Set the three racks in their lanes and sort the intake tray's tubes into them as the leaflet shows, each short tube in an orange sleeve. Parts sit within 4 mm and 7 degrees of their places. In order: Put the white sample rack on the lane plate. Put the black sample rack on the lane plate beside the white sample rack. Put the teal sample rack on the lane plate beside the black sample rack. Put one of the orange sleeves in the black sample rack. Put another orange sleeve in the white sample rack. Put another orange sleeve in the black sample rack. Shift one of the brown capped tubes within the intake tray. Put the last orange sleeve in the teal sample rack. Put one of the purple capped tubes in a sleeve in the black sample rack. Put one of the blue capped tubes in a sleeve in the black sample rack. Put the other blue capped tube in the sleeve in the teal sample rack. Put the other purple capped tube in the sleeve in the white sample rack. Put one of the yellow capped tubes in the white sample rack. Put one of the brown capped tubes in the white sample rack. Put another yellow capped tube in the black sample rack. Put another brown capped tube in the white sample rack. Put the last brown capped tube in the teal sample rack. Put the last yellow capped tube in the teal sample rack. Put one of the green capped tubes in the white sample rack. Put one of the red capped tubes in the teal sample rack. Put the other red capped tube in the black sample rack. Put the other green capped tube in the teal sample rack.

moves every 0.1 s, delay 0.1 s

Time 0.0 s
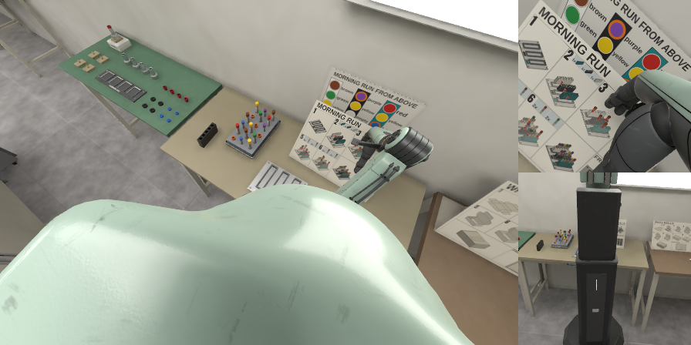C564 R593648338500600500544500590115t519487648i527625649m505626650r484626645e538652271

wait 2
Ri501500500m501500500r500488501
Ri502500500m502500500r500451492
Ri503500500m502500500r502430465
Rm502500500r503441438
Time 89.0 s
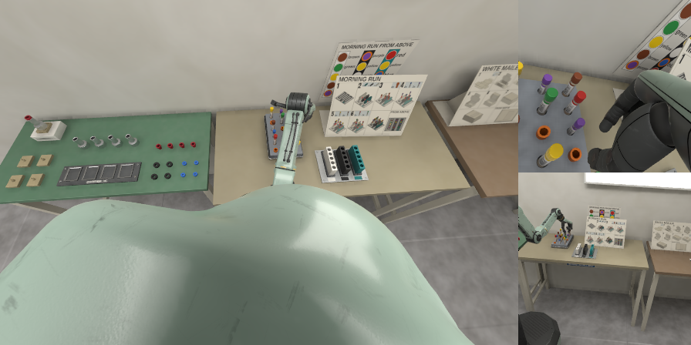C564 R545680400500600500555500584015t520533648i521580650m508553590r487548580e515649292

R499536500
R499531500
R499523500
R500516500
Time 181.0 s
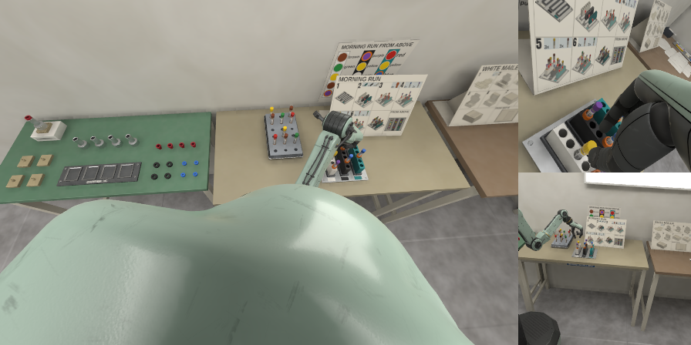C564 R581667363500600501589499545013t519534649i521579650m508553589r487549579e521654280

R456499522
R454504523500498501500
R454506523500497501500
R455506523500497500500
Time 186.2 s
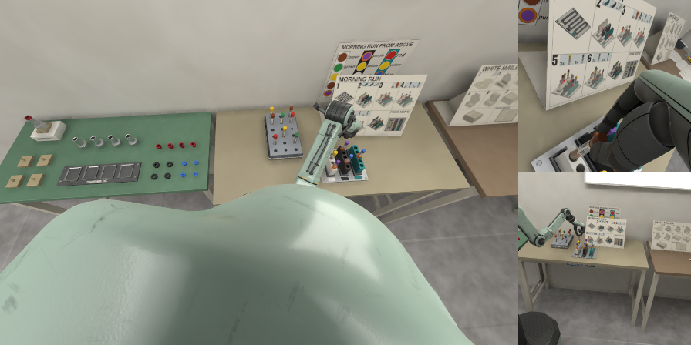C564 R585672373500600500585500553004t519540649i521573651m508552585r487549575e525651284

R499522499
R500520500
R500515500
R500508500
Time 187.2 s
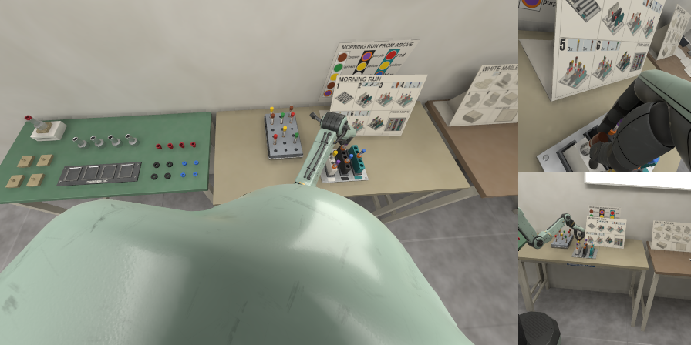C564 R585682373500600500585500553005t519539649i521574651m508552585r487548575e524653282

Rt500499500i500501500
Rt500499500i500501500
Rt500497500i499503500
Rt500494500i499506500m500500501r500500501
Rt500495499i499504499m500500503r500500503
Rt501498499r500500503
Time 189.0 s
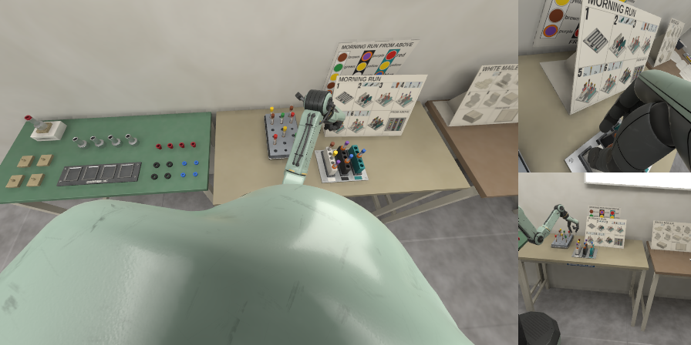C564 R566666382500600500587500550013t520534648i520579650m508552589r487548580e520650290

R454506522500502500500
R454506522500502500500
R454506522500502500500
R457506520500502501500
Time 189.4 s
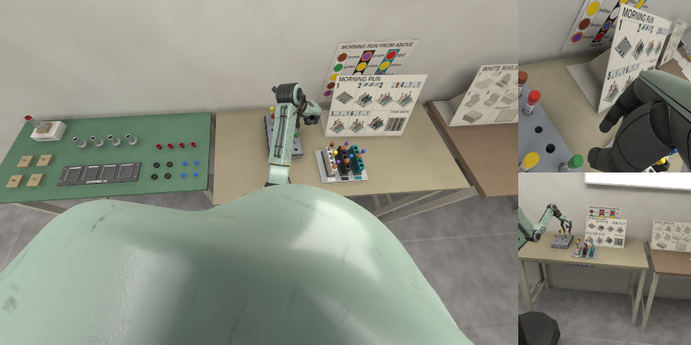C564 R543670393501600500589499547013t520534648i520579650m508552589r487548580e510647297

R463506518
R476511511500501500500
R488513505
R496509501
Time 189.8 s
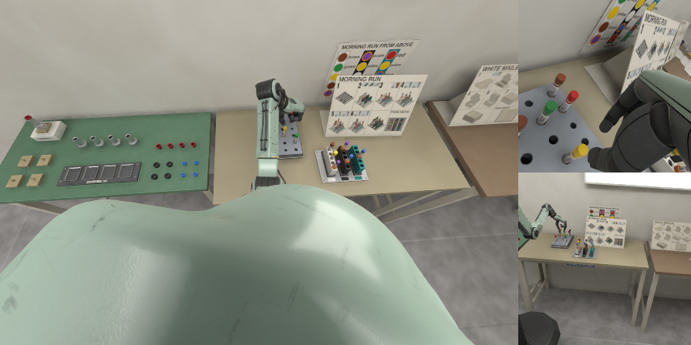C564 R532674399501600499589499545013t520534648i520579650m508552589r487548580e505645300

hold
R500500500
hold
R500502500
R500511500500500501500
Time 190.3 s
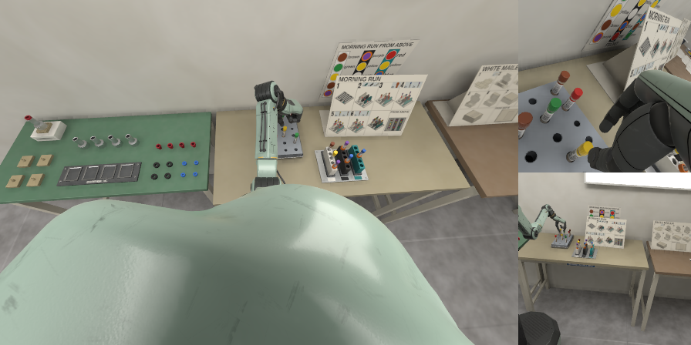C564 R531675399501600500589500545013t520534648i520579650m508552589r487548580e505645300

R500521500t499501500i500499500
R500524500t500504500i501496500
R500520500
R500512500t500504500i500495500
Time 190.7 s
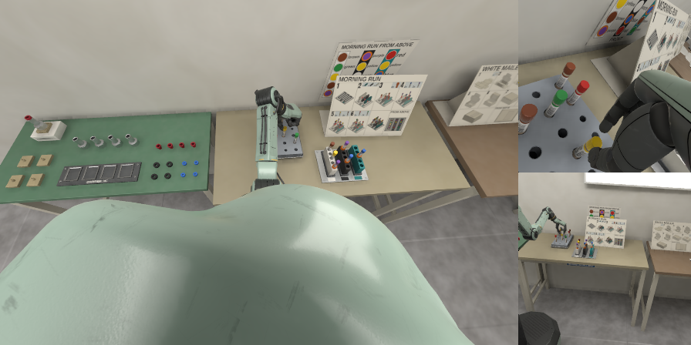C564 R531682399500600499589501545011t520535648i521578650m508552589r487548580e505646298

Rt500503500i500496500
Rt499503500i500496500
Rt500503500i501495500
Rt500502499i500497499m500500499r500500499
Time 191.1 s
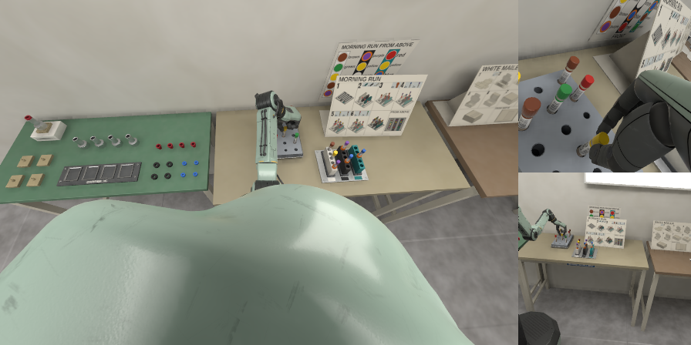C564 R531685399500600500589500545005t519539649i521573650m508552589r487548580e505647298

Rm500500497r500501497
R500498500t501502499r500500497
R500490500t501504499i500497499m500500497r500500497
R500481500m500500497r500500498
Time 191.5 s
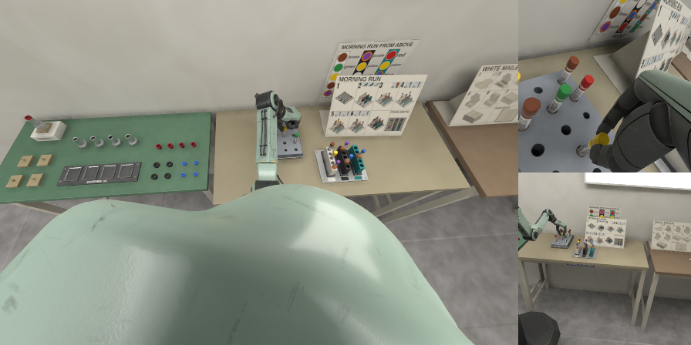C564 R531685399500600500589500545005t519538648i521572650m508552587r487549577e505647298

R500474500
R500470500
R501463500
R504457499
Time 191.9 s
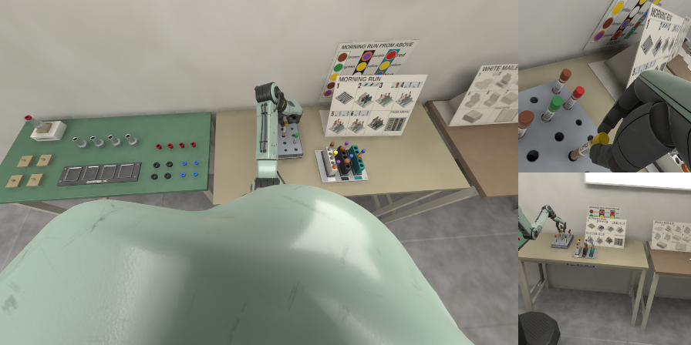C564 R531674399500600500589500545005t520539648i521572650m508552584r487549575e505645300

R514462494
R526471489
R538482484
R544490482
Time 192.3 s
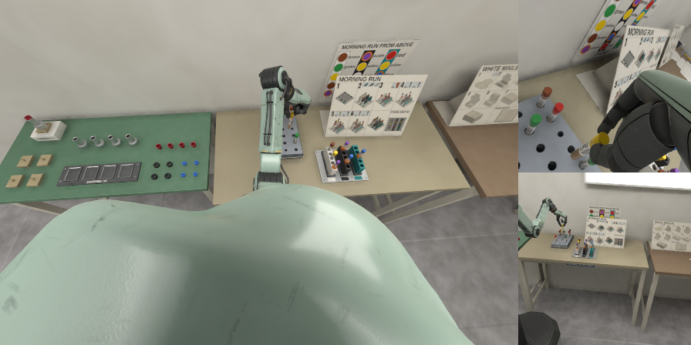C564 R538658396500600500589500545005t520539648i521572650m508552584r487549575e508643303

R546494481
R546494480
R546493480
R546494480
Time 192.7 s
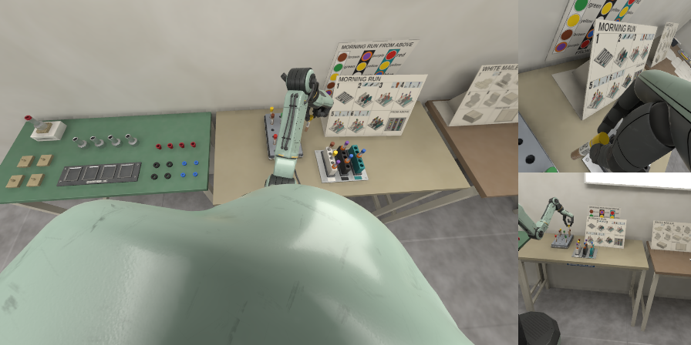C564 R560654387499600500589501545005t520539648i521572650m508552584r487549575e519644299

R546494480
R546494480
R546493481
R545494481
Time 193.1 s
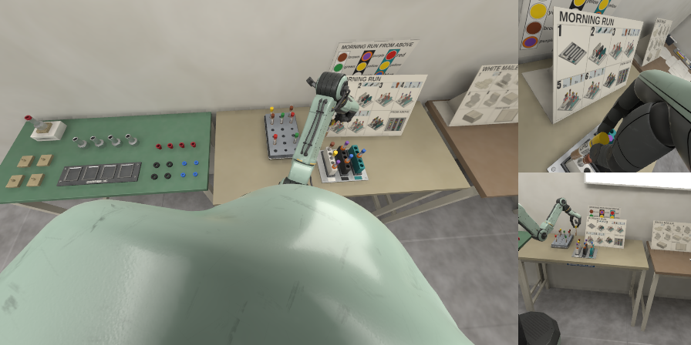C564 R578652379499600500589501545005t520539648i521572650m508552584r487549575e526644297

R543494481500500499500
R540496483
R529505487
R517517492
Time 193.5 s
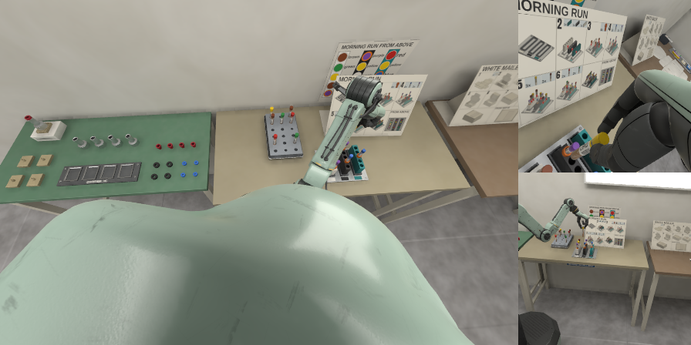C564 R597650371500600500589500545005t520539648i521572650m508552584r487549575e535643294

R507530497
R502537499
R500533500
R499523500
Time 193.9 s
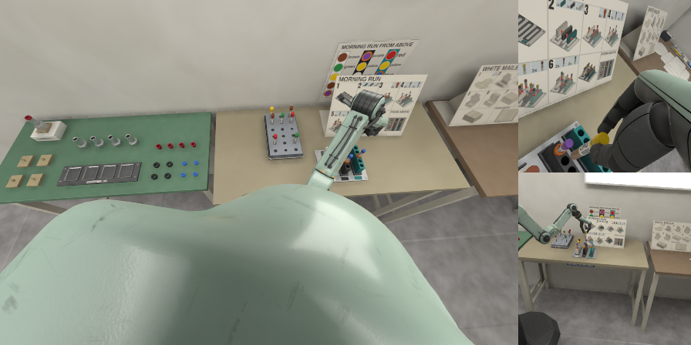C564 R602661369500600499589501545005t520539648i521572650m508552584r487549575e535646289

R499511499
R500503500
R500500500
hold
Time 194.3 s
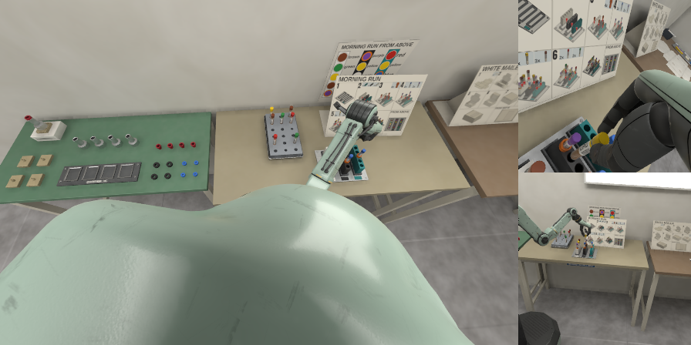C564 R602667369500600500589500545005t520539648i521572650m508552584r487549575e533648287

hold
R501503500
R501507500
R501510499
R500512500
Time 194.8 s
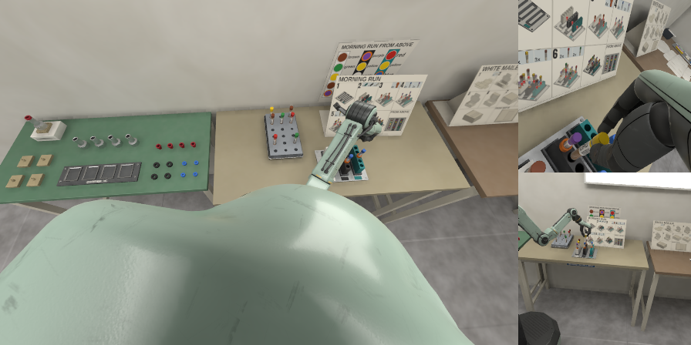C564 R602669369500600500589500545005t520539648i521572650m508552584r487549575e533648287

R500513500
R500513500
R500516500
R499519499
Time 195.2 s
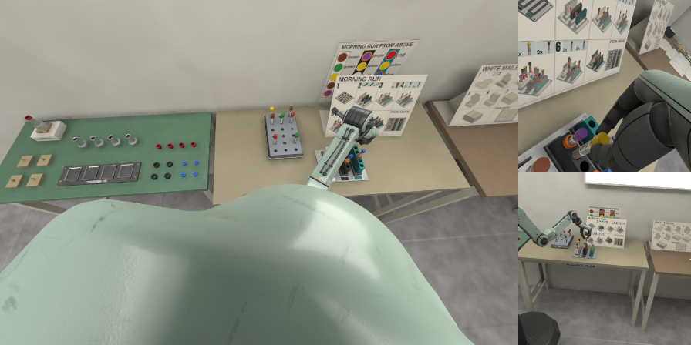C564 R602675369500600500589500545005t520539648i521572650m508552584r487549575e532649285

R499517499
R499513500
R500506500
hold
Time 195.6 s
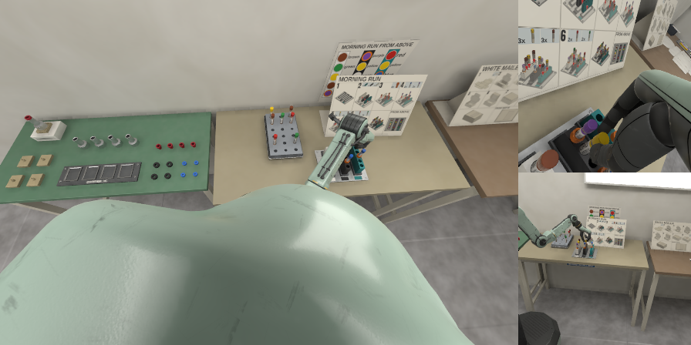C564 R602682368500600499589500545005t520539648i521572650m508552584r487549575e531650283

R500500500
hold
Rt501502500i500498500r500500499
Rt500501500i500499500
Rt500499500i500501500r500500501
Rr500500501
Rt500499500i500501500
Rt500499500i500501500
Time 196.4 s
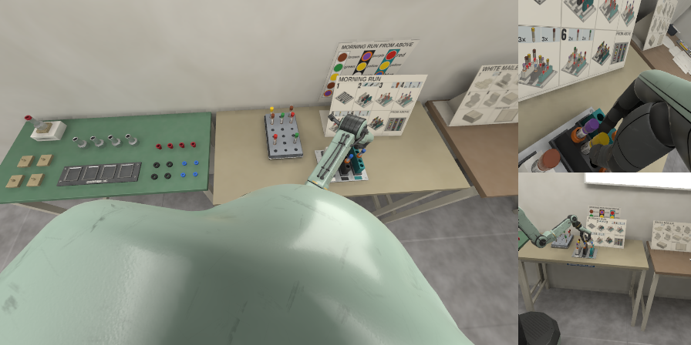C564 R602682368500600500589500545007t519537648i521573650m508552584r487549575e531650283

Rt500497500i499503500
hold
Ri499504500m500500502r500500502
Rt500499500m500500503r500500503
R500498500t500499500r500500503
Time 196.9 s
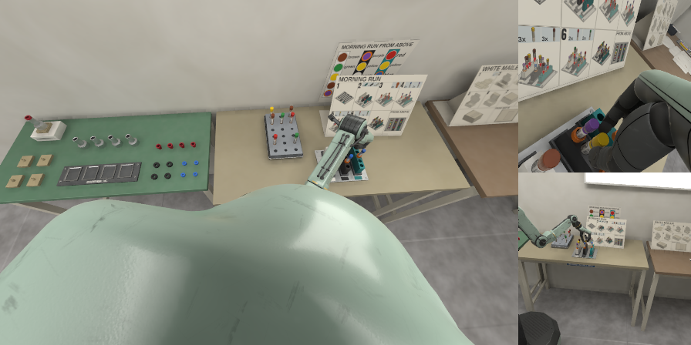C564 R602682368500600500589500545011t519535648i521577650m508552585r487549576e531650283

R500489500i500501500m499500503r500500502
R500479501
R498471503m500500502r500500501
R494470506
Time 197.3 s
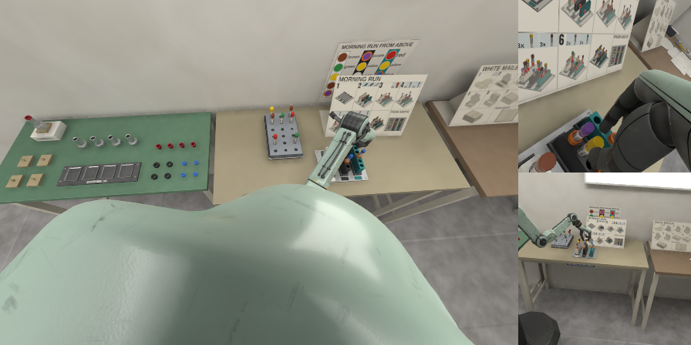C564 R602678369500600500589500545012t519534648i521578650m508552588r487549579e531650284

R485480515
R476491526500499500500
R470499533500498500500
R467501536
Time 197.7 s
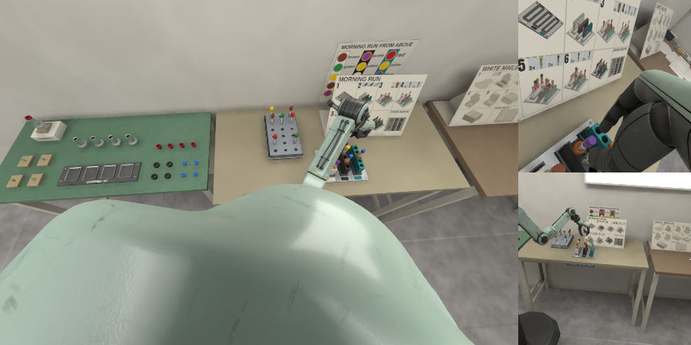C564 R595669375500600500589500546012t519534648i521579650m508552589r487549580e531647290

R465502536500499500500
R466501536500498500500
R466501537
R466501537
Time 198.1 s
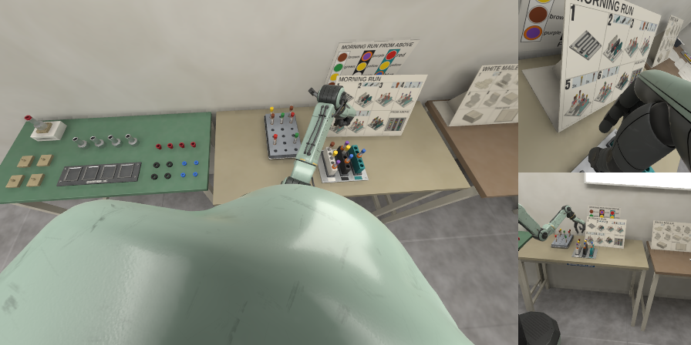C564 R581669391500600499588500548012t519534648i521579650m508552589r487549580e526643299

R465502536500498501500
R466502536
R466501536501498500500
R466501536
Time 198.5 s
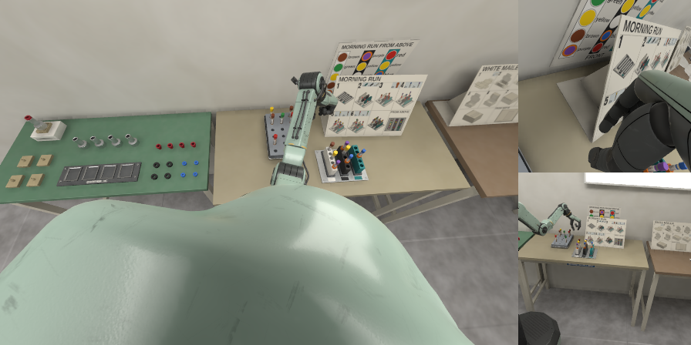C564 R564670410500600499587501550012t519534648i521579650m508552589r487549580e519634312

R466501536501499500500
R466501536501498500500
R469501533
R473503529501499500500
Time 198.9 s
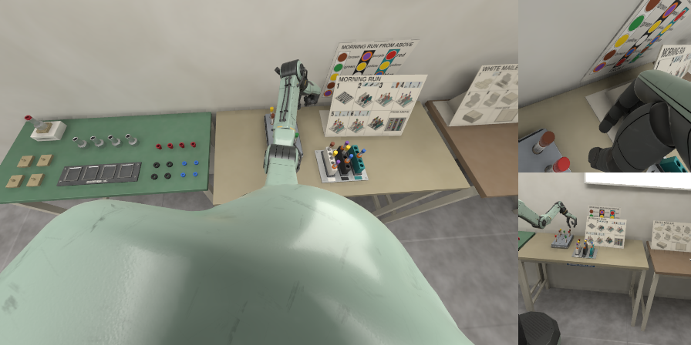C564 R551671424500600499586500552012t519534648i521579650m508552589r487549580e515626321

R483508519
R492511509
R498508502
hold
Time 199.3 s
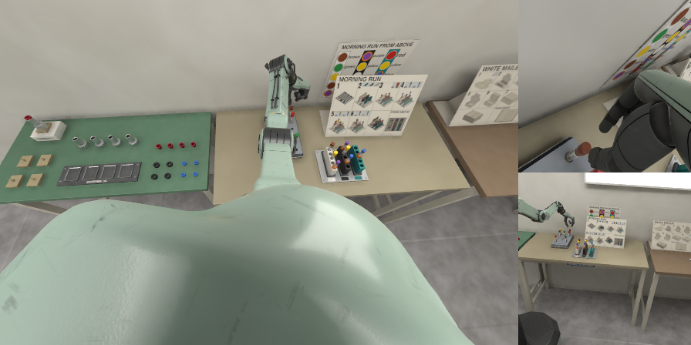C564 R542674433500600500585500552012t519534648i521579650m508552589r487549580e511617328

hold
hold
R501512500500499500500
R501523500t500501500i500498500
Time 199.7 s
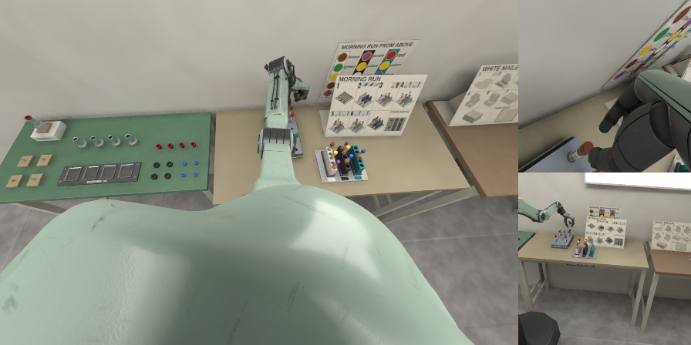C564 R542675433500600500585500552012t519534648i521579650m508552589r487549580e511618327

R501525499t500504500i500495500
R500520500
R500511500500500500500t500504500i501494500
R500503500t500503500i501495500
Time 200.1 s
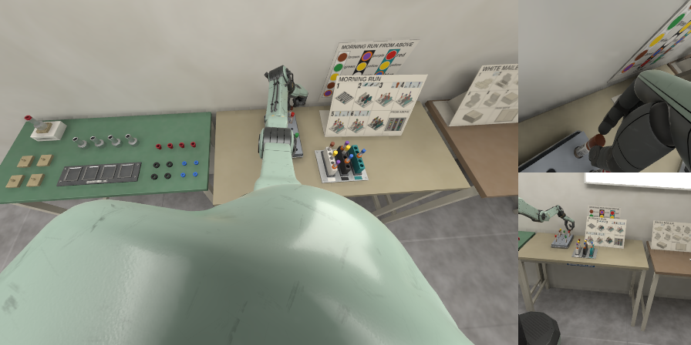C564 R542685433500600499585500553007t519537648i521574650m508552589r487549580e511617328

Rt500503500i501494500
Rt500502500i500497499m500500499r500500499
Rt500502499m500500497r500500497
Rr500500496
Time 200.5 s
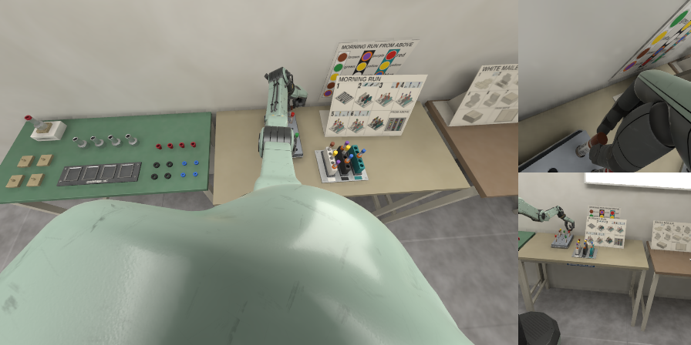C564 R542685433500600500585500553005t519538649i521571651m508552589r487549579e511617328

R500498500m500500497
R500489500
R500479500t501504499m500500498r500501499
R500472500
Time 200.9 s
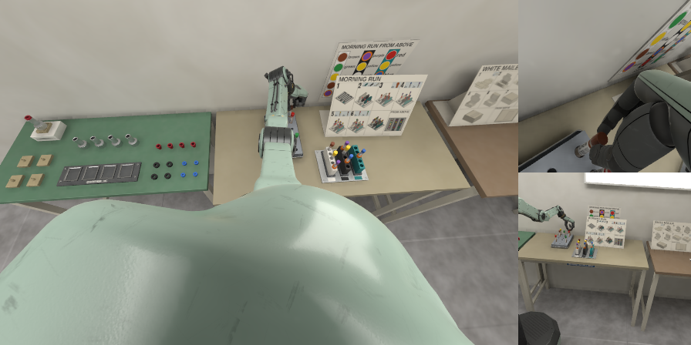C564 R542684433500600500585500553005t519538648i521572650m508552585r487549576e511617328

R500467499
R500458499
R502452497
R508456487
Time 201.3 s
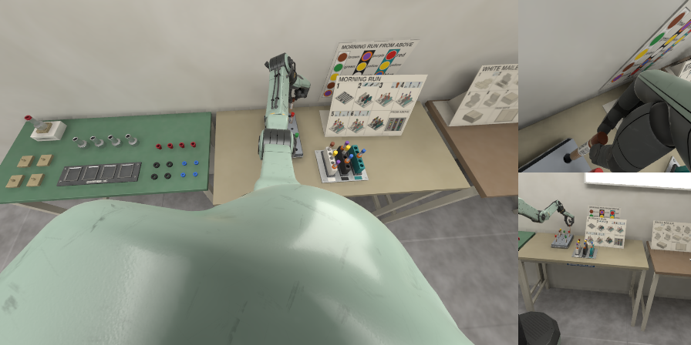C564 R542666432500600500585500553005t520538648i521572650m508552584r487550575e511618327

R514464476
R520475466499501501500
R524485460499502501500
R526491456499502500500
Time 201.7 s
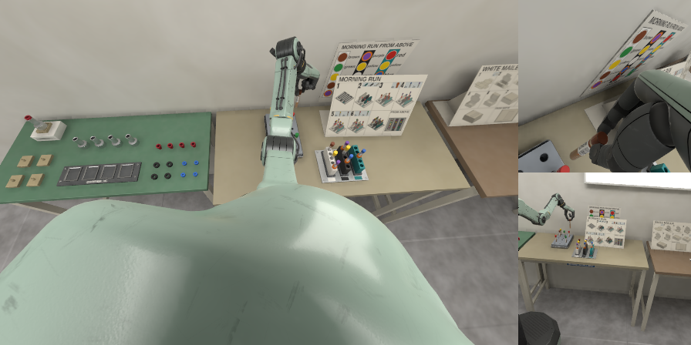C564 R549652421500600501585500552005t520538648i521572650m508552584r487550575e515627320

R527491454499502500500
R527490453499502500500
R527490454
R527491454498502500500
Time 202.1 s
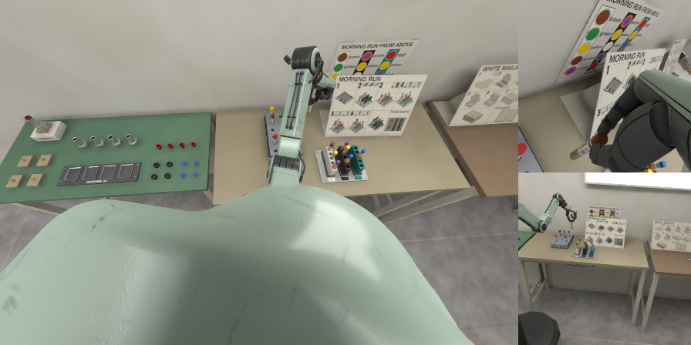C564 R559648403500600501586500550005t520538648i521572650m508552584r487550575e519635311

R527491454
R527491454499502500500
R527491453499502500500
R528491453499502500500
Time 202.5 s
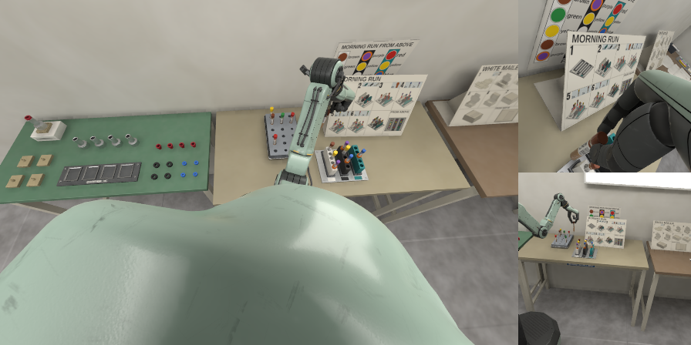C564 R572643380500600501588500548005t520538648i521572650m508552584r487550575e526643299

R528490454499502500500
R525495458
R522503462498501500500
R516519474499501500500
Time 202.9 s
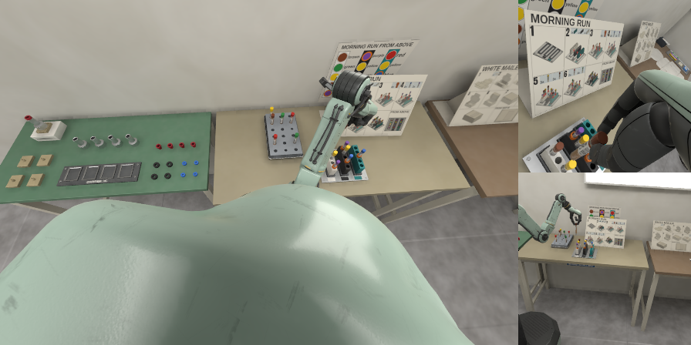C564 R582640363500600501589499546005t520538648i521572650m508552584r487550575e530646293

R508537487499501500500
R503547495
R500549499
R500542500
